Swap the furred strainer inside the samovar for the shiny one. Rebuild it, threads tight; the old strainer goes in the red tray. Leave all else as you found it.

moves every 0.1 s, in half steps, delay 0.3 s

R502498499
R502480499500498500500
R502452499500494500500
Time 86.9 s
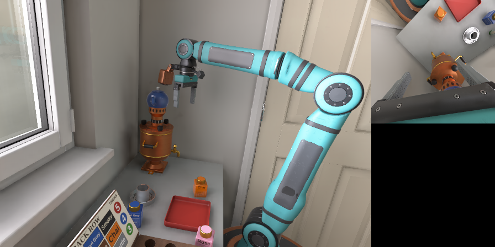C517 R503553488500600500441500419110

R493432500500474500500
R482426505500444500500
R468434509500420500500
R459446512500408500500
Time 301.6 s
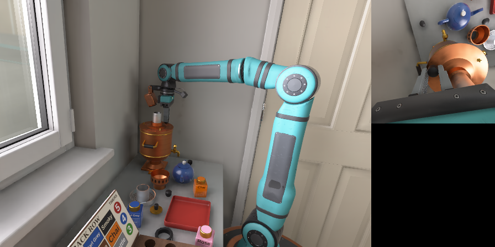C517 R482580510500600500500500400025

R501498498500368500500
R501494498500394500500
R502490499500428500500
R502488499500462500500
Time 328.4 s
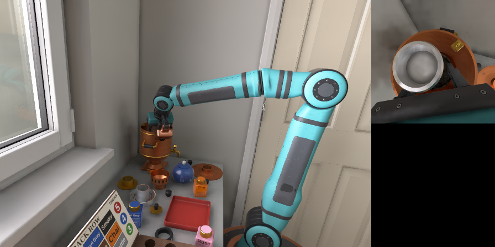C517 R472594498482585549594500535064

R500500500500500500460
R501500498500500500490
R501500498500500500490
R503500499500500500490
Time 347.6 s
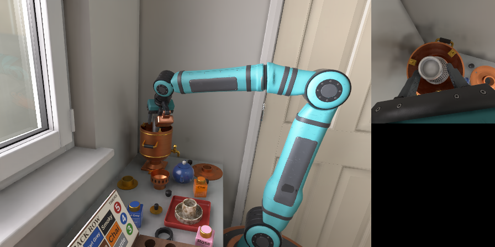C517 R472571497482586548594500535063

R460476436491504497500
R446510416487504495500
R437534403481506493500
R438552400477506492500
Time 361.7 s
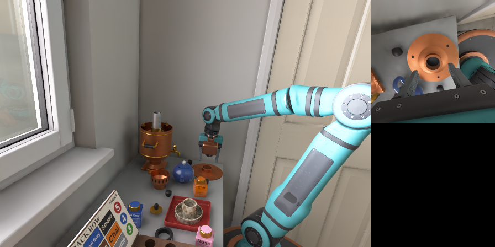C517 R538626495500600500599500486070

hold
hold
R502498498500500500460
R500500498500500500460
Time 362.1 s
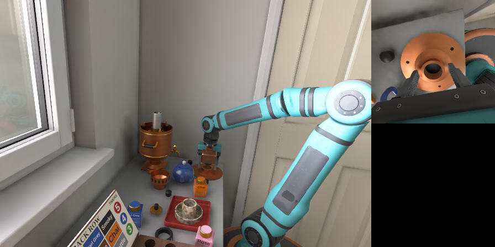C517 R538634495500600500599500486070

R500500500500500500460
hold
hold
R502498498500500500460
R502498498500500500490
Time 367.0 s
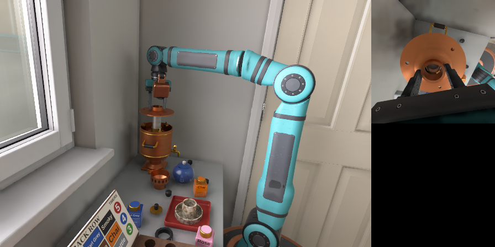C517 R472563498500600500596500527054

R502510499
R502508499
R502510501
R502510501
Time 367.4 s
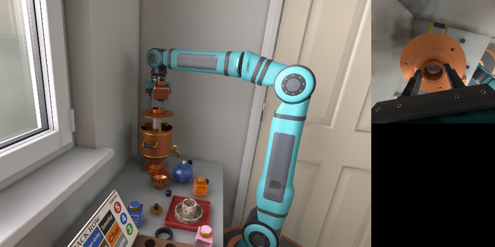C517 R472565498500600500596500527054

R502510501
R502508499
R502508499
R502508499
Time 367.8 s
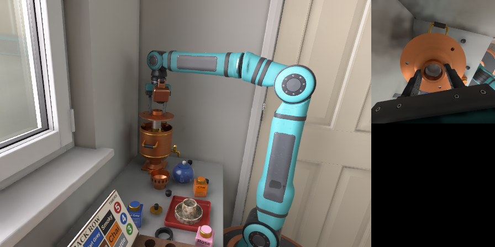C517 R472568498500600500596500527054

R501510498
R501510498
R502510499
R502510499
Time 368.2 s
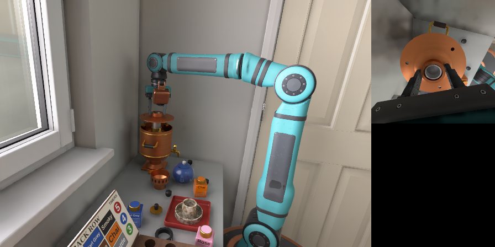C517 R472570498500600500596500527054

R502510501
R502510501
R502510501
R502508499
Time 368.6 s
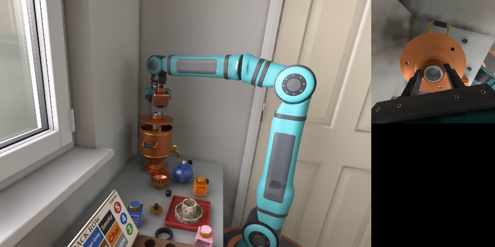C517 R472572498500600500596500527054

R502508499
R502508499
R502510499
R501510498
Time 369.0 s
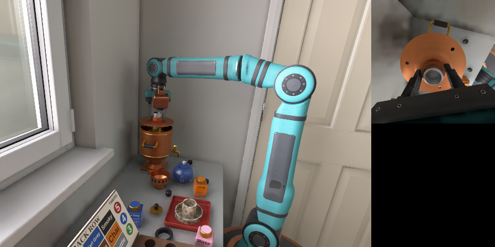C517 R472575498500600500596500527054

R501510498
R500510500
R502510501
R502510499
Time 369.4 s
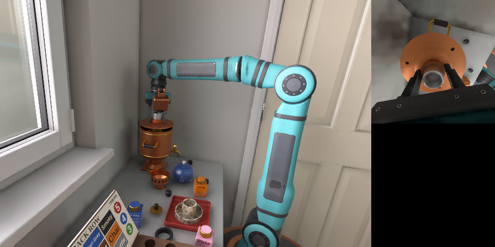C517 R472577498500600500596500527054

R502510499
R502508499
hold
hold
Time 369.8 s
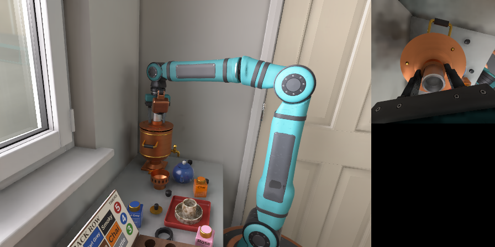C517 R472580498500600500596500527054

hold
hold
R502500499500500500516
hold
hold
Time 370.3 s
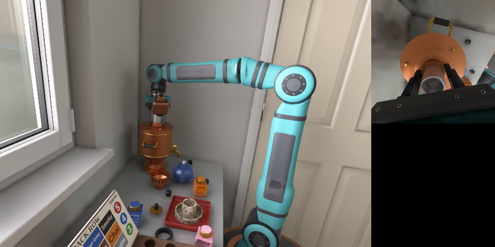C517 R472581498500600500596500527054

R500498500
R500480500
R500452500
R502418499
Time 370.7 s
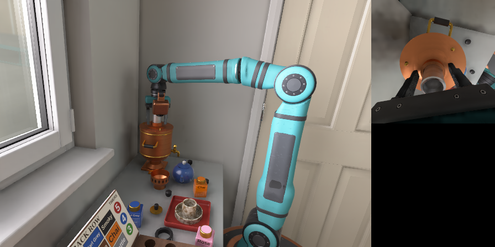C517 R472581498500600500596500527070

R504394499
R512394493500498500500
R527418487500496500500
R551458475500492500500
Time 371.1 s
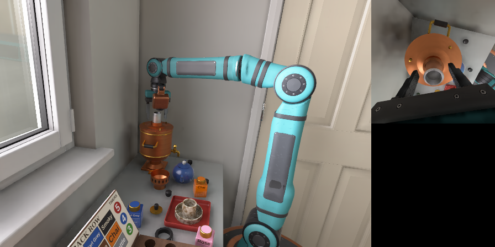C517 R472569498500600500596500527070

R575498464500490500500
R593534455500486500500
R600560450500484500500
R602576450500482500500
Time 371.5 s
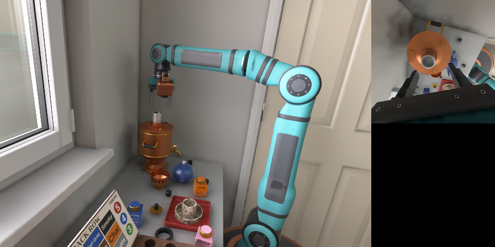C517 R479560495500600500595500531070

R599584452500480500500
R598588451500478500464
R595590453500478500500
R593592454500478500500
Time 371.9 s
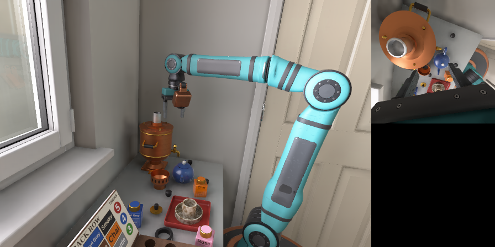C517 R496572486500600500591500541070

R591594456500478500500
R590596455500480500500
R588598456500480500500
R584600457500482500500
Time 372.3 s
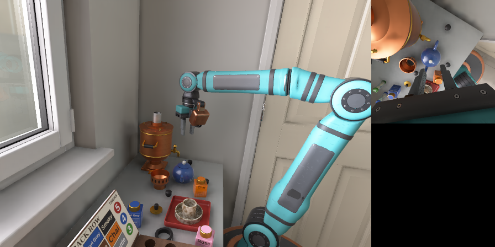C517 R512589478500600500585500553034

R579604460501482498500
R568604466501486498500
R551600474500490500500
R532578483498494499500
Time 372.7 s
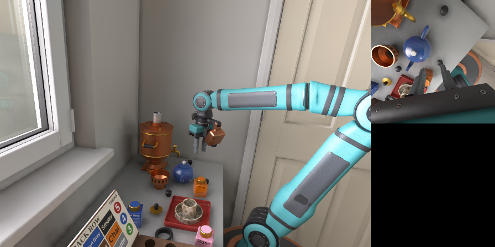C517 R527607471500600500578500562034

R516544493498496499500
hold
hold
hold
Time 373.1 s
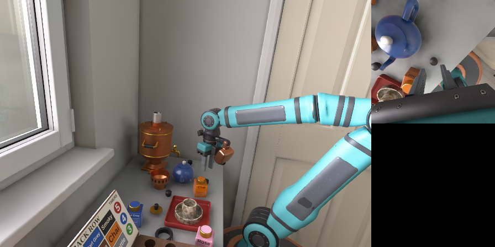C517 R534622467500600500575500566034

R499520499
R499544499
R500560500
R500562500
R501552499
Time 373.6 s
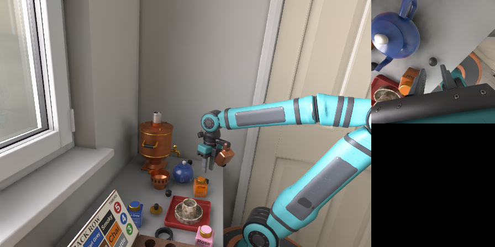C517 R534623467500600500575500566034

R500536500
R500520500
hold
hold
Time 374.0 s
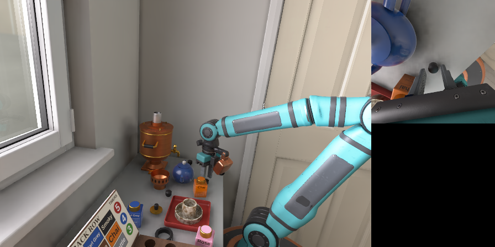C517 R534635467500600500575500566034

R501498499500500500466
hold
R501500499
hold
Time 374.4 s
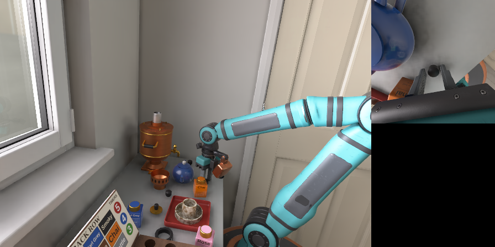C517 R534636468500600500575500566034

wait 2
R500478500
R499452501500504500500
R491418508501512501500
R481394515502520501500
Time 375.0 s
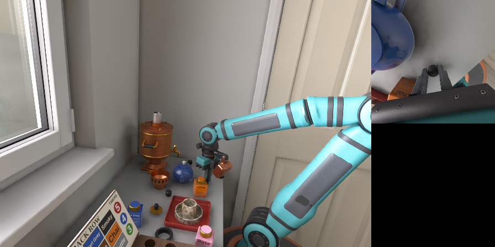C517 R534636467500600500575500566024

R467382527500528500500
R455382538500534500500
R443388548500540500500
R438394553500544500500
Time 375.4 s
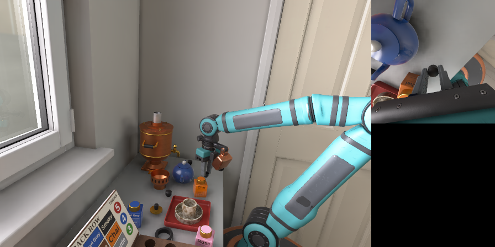C517 R532621469500600500580500560024

R432400556500546500500
R428408559500546500500
R427414562500546500500
R426418563500546500500
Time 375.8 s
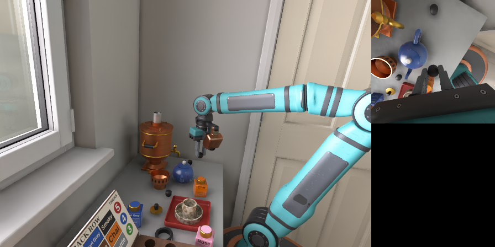C517 R522602477500600500592500539024

R423420564500546500500
R421420564500546500500
R418422567502544500500
R416424570502542502500
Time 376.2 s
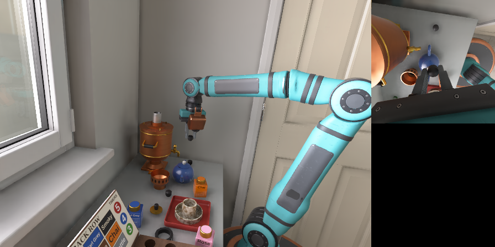C517 R509587488500600500599500513024

R413432572502538502500
R415444572500534502500
R429476559500528500500
R448508544500520500500
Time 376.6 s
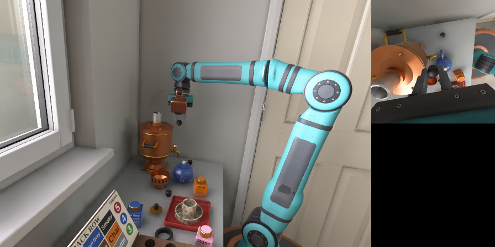C517 R495574500500600500599500486024

R471536524
R486548510501506502500
R496536501
R500518500
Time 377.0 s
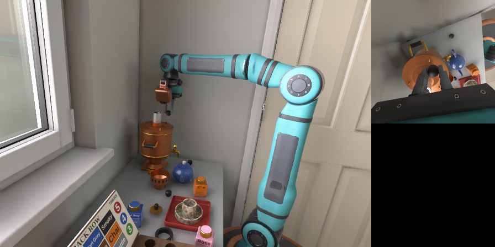C517 R483571510500600500596499471024

R502504499
hold
hold
hold
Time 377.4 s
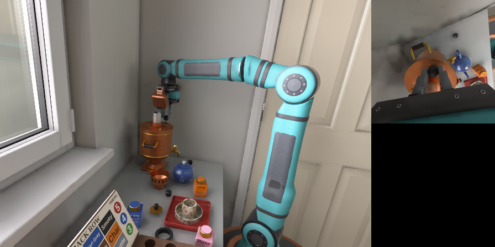C517 R482576511500600500595500469024

R501500497
R503502497
R503506497
R502508499
R502510499
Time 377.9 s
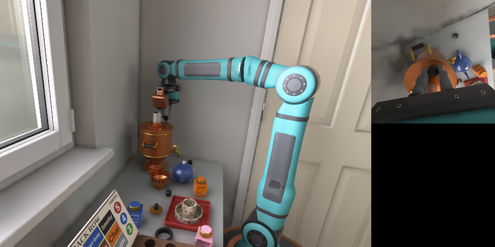C517 R482577510500600500595500469024

R502510499
R502510499
R501512497
hold
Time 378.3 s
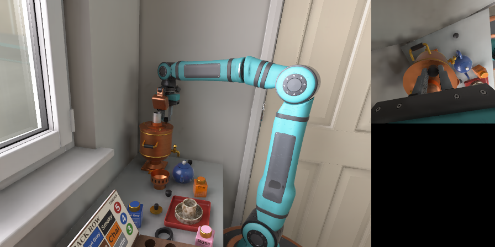C517 R482579510500600500595500469025

hold
hold
R501504497500546500500
R501504497500592500500
R501504497500628500500
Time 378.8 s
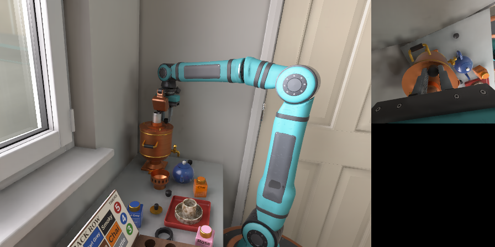C517 R482580511500600500595500469024

R501504497500636500500
R500504497500638500500
R500504497500640500500
R501504498500640500500
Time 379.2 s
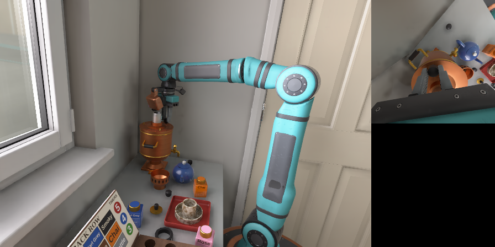C517 R482580511500600500558500419024

R500504498500640500500
R500504498500640500500
R500504498500632500500
R499504498500592500500
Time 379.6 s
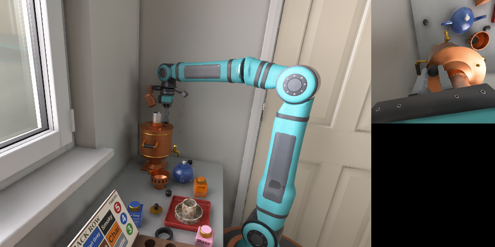C517 R482580510500600500479500402024

R499504498500548500510
hold
R501502499
hold
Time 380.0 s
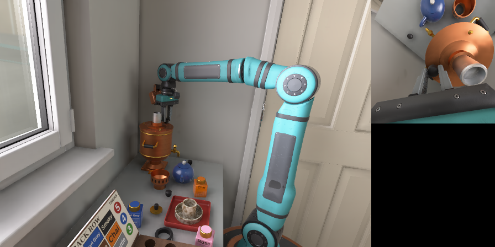C517 R482580510500600500427500431035

R504496498500494500500
R501496499500454500500
R501496499500410500500
R501496499500376500500
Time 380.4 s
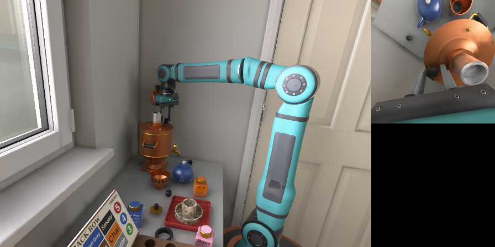C517 R482581510500600500427500432034

R502496499500366500500
R502496499500362500500
R502496500500362500500
R502496500500362500500
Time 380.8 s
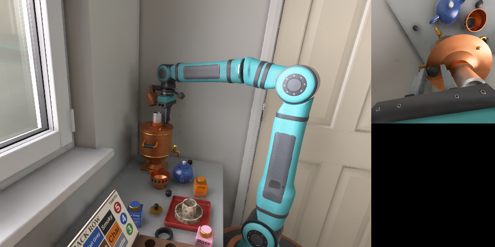C517 R482580510500600500481500402034

R502496500498362500500
R503496499498362499500
R501496498500370500500
R502498499500408500500
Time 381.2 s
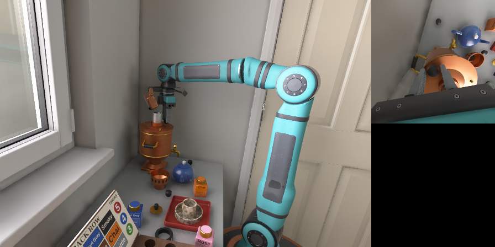C517 R482580510500600500560500420034

R502498499500452500500
hold
R502498499500498500465
hold
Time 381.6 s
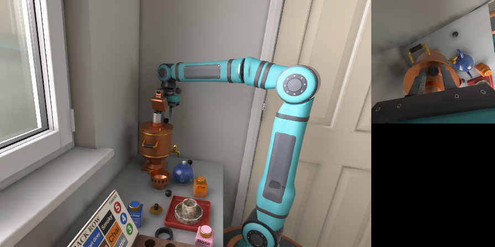C517 R482580510500600500595500469034

hold
hold
hold
hold
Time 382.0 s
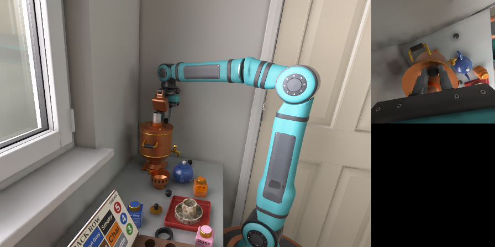C517 R482580510500600500595500469024

R501500497500546500500
R501500497500592500500
R501500497500628500500
R501500497500636500500
R501500499500638500500
R501500498500638500500
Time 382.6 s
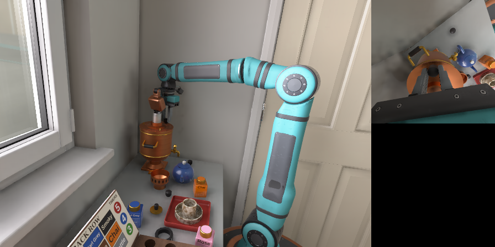C517 R482580510500600500574500432024

R501502498500640500500
R500502498500638500500
R500502498500638500500
R500502498500630500500
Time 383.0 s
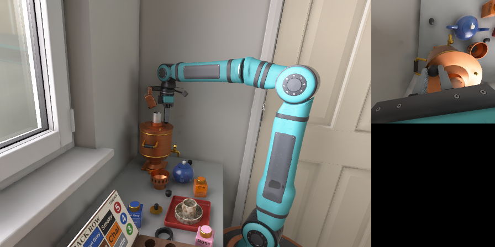C517 R482580510500600500489500401024

R501502497500592500500
R502502499500548500510
hold
hold
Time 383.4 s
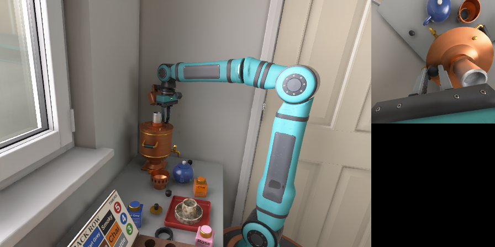C517 R482580510500600500431500428024

hold
R501498499501492501500
R501498499501454501500
R501496499500410500500
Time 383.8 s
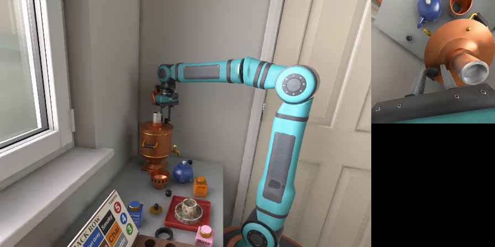C517 R482581510500600500426500433034

R501496499500376500500
R502496499500364500500
R502496499500362500500
R502496500500362500500
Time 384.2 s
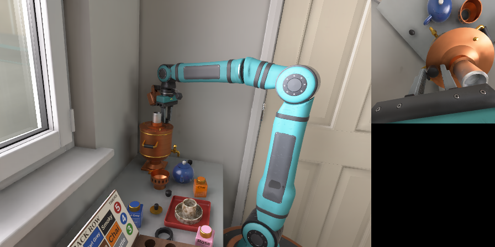C517 R482581510500600500461500408034

R500496500500362500500
R500498498500362500500
R501498498500362500500
R501498498498370499500
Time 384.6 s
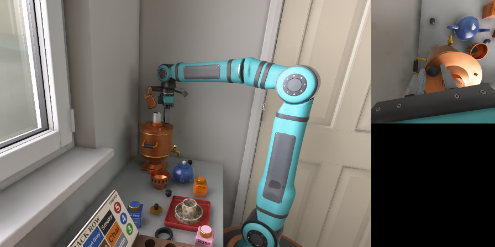C517 R482580510500600500542500409034

R503496500499408498500
hold
R502498499500486500500
R501498497500498500465
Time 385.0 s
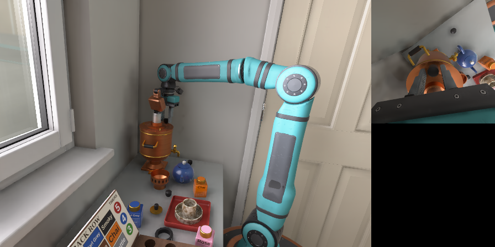C517 R482580510500600500593500463034

hold
hold
hold
hold
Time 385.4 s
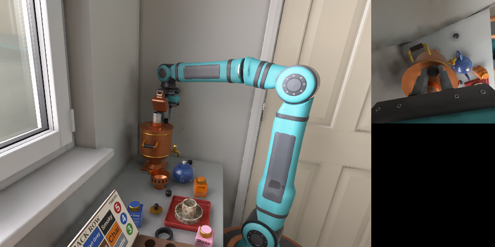C517 R482580510500600500595500469024

hold
R502500499500546500500
R502500499500592500500
R502500499500628500500
R502500499500636500500
R501500499500638500500
R501502498500638500500
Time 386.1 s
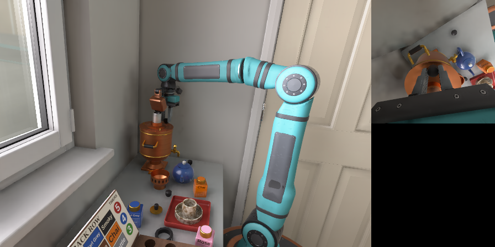C517 R482580510500600500580500440024

R501502498500638500500
R500502498500638500500
R500502498500638500500
R502502498500630500500
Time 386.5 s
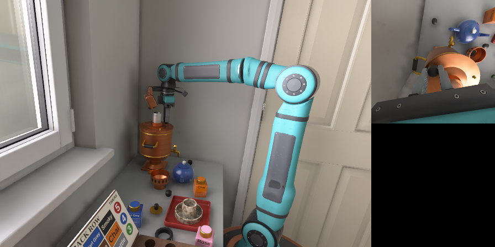C517 R482580510500600500509500400024

R501502497500592500500
R502502499500548500510
hold
hold
